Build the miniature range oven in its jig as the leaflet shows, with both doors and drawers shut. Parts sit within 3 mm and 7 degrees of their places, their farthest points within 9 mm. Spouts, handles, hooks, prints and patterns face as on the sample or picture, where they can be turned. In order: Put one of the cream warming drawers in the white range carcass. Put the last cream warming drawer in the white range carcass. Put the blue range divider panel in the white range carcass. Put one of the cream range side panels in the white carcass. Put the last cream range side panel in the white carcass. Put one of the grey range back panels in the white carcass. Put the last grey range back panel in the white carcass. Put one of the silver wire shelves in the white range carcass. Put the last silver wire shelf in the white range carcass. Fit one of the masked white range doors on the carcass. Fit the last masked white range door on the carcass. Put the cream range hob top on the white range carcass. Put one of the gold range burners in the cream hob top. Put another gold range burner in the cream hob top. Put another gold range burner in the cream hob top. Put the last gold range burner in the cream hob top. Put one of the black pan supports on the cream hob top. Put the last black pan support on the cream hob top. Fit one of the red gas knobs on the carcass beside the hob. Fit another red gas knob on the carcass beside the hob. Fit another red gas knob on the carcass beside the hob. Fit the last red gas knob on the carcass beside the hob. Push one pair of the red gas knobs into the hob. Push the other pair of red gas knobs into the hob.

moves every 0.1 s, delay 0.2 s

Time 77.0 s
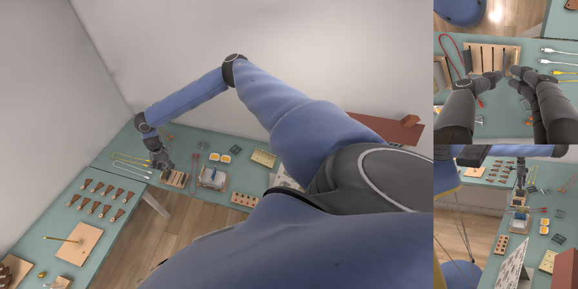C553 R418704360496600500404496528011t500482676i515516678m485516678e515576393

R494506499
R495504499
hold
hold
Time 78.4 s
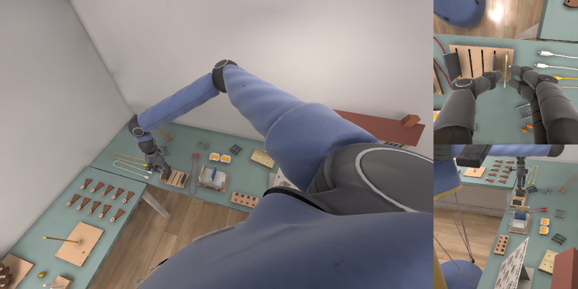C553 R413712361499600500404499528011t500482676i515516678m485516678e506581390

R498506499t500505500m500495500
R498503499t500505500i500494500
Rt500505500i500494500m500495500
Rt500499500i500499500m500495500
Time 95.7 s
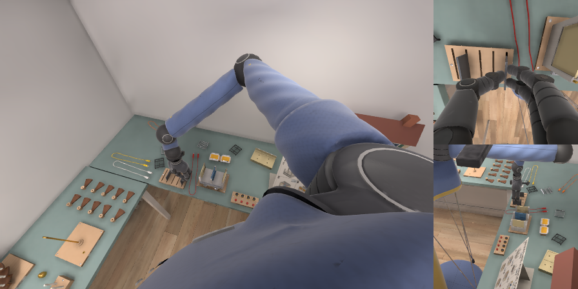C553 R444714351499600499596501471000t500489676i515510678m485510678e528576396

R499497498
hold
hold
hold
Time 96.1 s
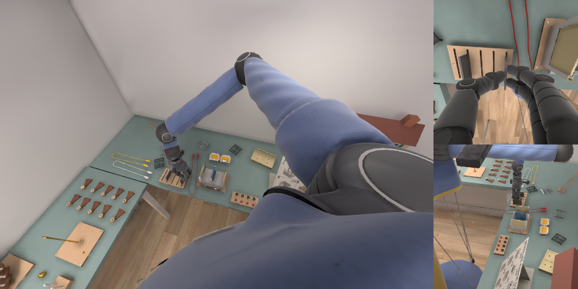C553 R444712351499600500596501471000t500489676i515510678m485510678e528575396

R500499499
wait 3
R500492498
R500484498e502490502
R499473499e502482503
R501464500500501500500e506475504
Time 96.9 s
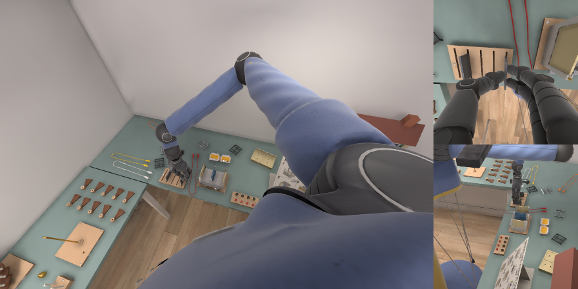C553 R444711351499600499596500471000t500489676i515510678m485510678e529574396

R506462501500507500500
R511465503500513500500
R515474505499516500500
R516481505499518500500
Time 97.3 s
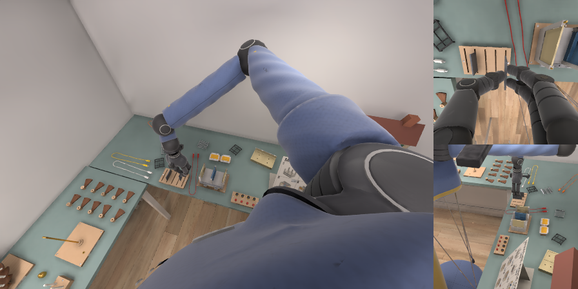C553 R446696352499600500594501465000t500489676i515510678m485510678e534563398

R516487504499518500500
R516489505499518499500
R516490505499518499500
R515492504500518500500
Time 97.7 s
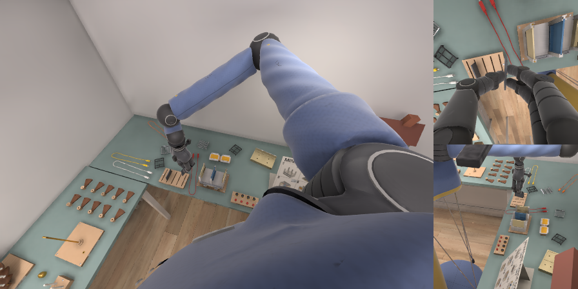C553 R453688354498600499581501441000t500489676i515510678m485510678e544560398

R516493504500518500500e522497499
R516494505499518500500e524496499
R516494505499518499500
R516495504499518499500i500491497m500491496
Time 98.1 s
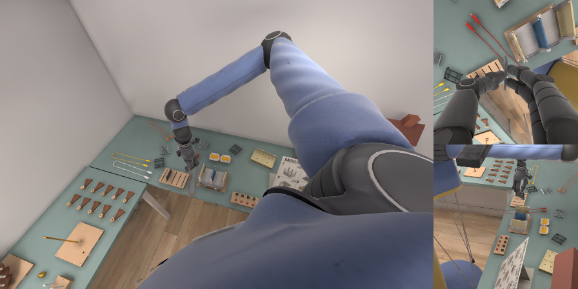C553 R460685357498600498562500422000t500489676i515510678m485510678e554559398

R515495505500518500500
R516497505500518500500
R516497504499517499500
R516498504499517499500
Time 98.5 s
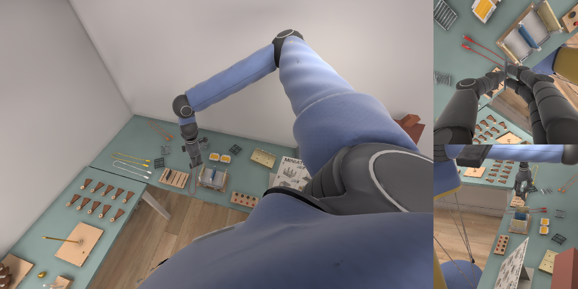C553 R467683360497600498538499407000t500489676i515510678m485510678e563559397

R515498505499518500500
R516499504499518500500e524501495
R516500504499518499500e524500496
R515501504500517499500e522501496
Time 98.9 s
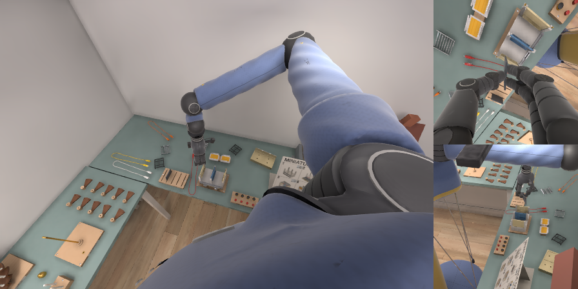C553 R474683362497600497512497401000t500489676i515510678m485510678e573559395

R514502504500516500500e522502495
R513503504500514500500
R511504503499512499500
R508504502499510499500
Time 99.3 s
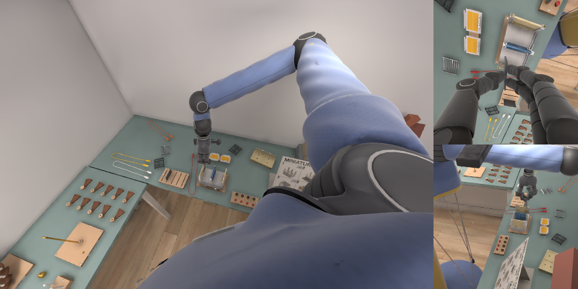C553 R481684364497600496486496401000t500489676i515510678m485510678e581559393

R506505501500507500500
R504505500500505500500
R502504499500503500500
R501502499500502500500
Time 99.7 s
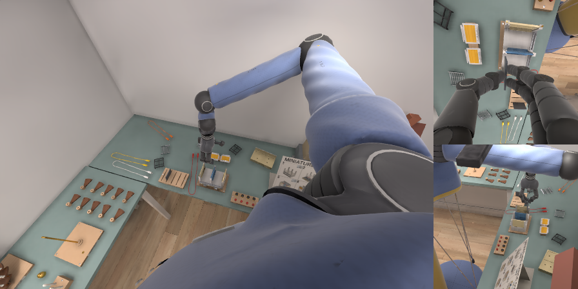C553 R485686366497600496473495404000t500489676i515510678m485510678e584561392

hold
R500500499
hold
hold
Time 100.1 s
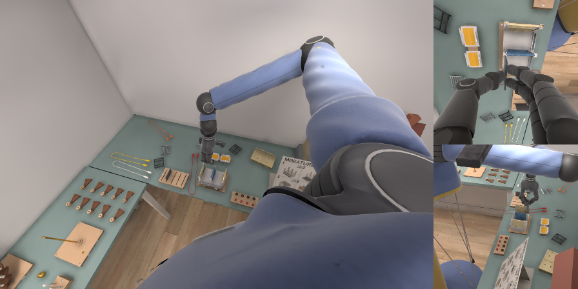C553 R485688366497600496471495405000t500489676i515510678m485510678e584562392

hold
R499501498500500499500
R499504499500500498500
R499505499500500497500
R499505499
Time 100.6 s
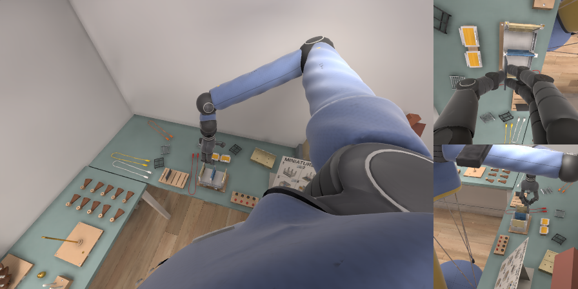C553 R485689366498600495471495405000t500489676i515510678m485510678e583562393

R499504498
R500503498
R500501499500500500500
R500500499
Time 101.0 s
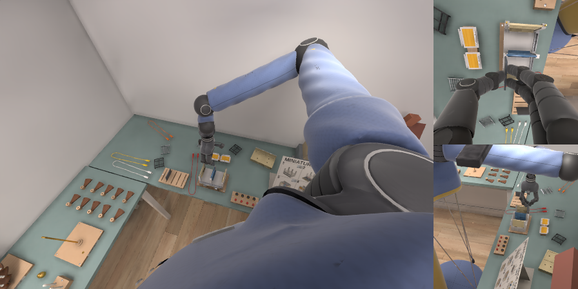C553 R485691366500600495471495405000t500489676i515510678m485510678e581564393

hold
hold
hold
R500503498
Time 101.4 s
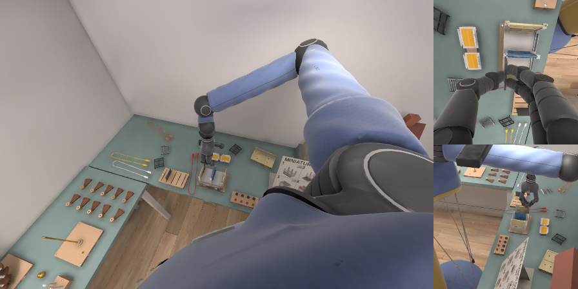C553 R485692366500600495471495405000t500489676i515510678m485510678e581564393

R500509498
R500514498
R499516499
R499518499e498509499
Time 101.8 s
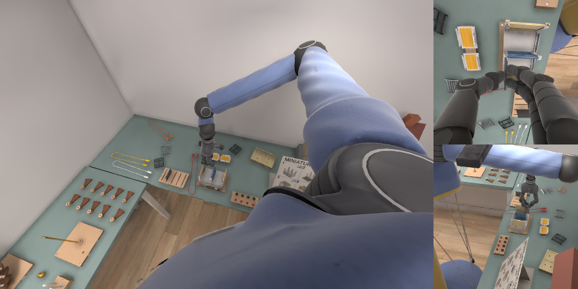C553 R485696366500600495471495405000t500489676i515510678m485510678e580566393

R499517498
R499513498
R500509498
R500505499
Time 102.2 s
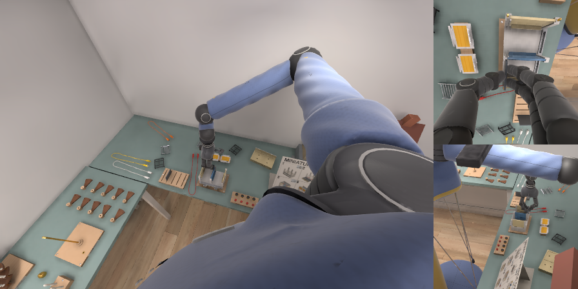C553 R485704366500600495471495405000t500489676i515510678m485510678e579571393

R500504499
hold
hold
R500498498t500508497i500493497m500493497
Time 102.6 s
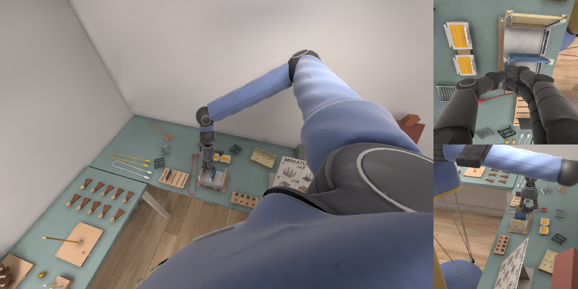C553 R485706366500600495471495405000t500489676i515510678m485510677e578572392

R500497498t500503499i500497499m500498499
Rt500499500i500501500m500501500
Rt500498500i500502500m500502500
Rt500497500i500503500m500503500
Rt500497500i500504500m500503500
Ri500504500
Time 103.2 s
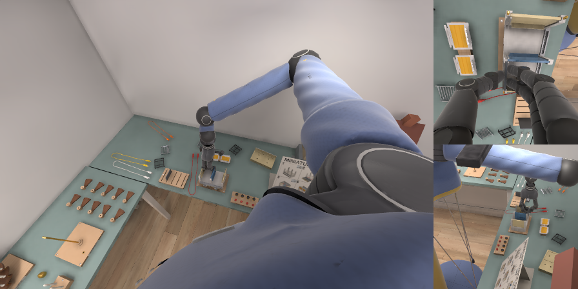C553 R485706366500600495470495405003t500486677i515512679m485512678e579572392

R499498499t500498500m500502500
R499494499
R500490499
R500486499
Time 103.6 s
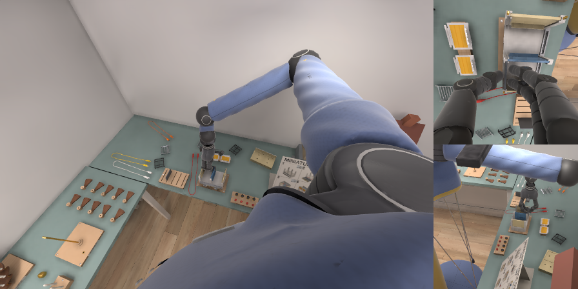C553 R485706366500600495471495405010t500483677i515516679m485515678e579572393

R499485498
R499487498
R499490498
R500493499
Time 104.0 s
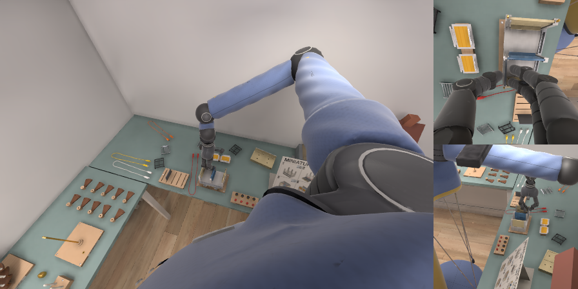C553 R485700366500600495471495405010t500483677i515516679m485515678e580569393

R500496499
R500497499
hold
hold
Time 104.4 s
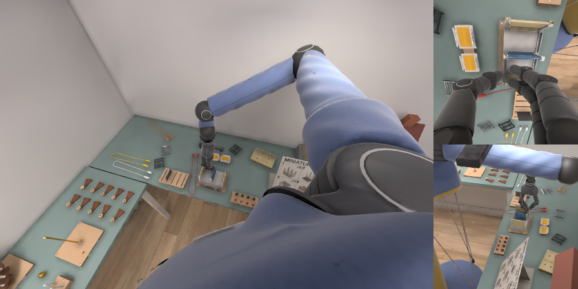C553 R485698366500600495470495405010t500483677i515516679m485515678e580568393

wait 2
R496496498500498500500
R492493497501495500500e492493503
R486492497501491500500e484494504
R480492496500487500500e481496505
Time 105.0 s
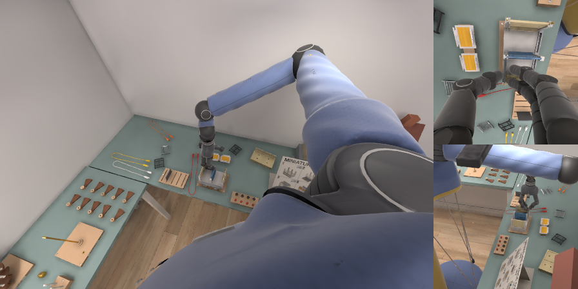C553 R484698366500600495472495404010t500483677i515516679m485515678e580568393

R476495496500484500500
R474498496501483500500
R474499496501483500500
R474501495500483500500
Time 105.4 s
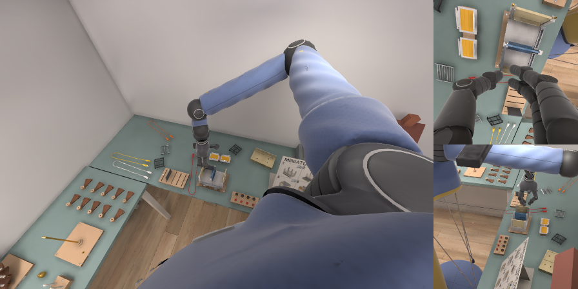C553 R475695365501600496493496400010t500483677i515516679m485515678e567565396

R474502495500482500500
R474502495501482500500
R474502496501482500500e470498502
R474503495500483500500
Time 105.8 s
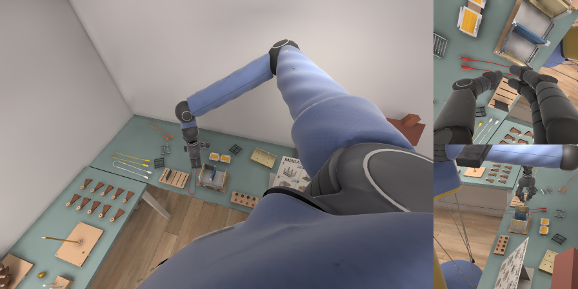C553 R466696364502600496516496401010t500483677i515516679m485515678e557566397

R473504495500483500500
R474505495500482500500
R474504496501482500500
R475504495501483500500
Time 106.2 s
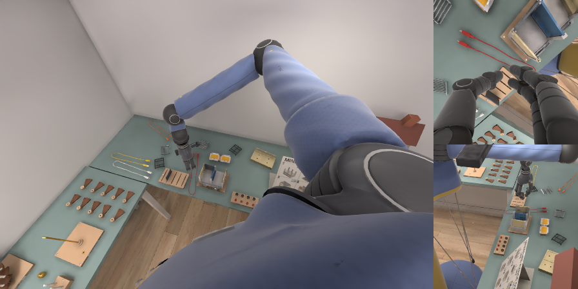C553 R453698362503600497545496411010t500483677i515516679m485516678e540566398

R474505495500483500500
R474505496500482500500
R474505496500482500500e471499496
R474506496500482500500
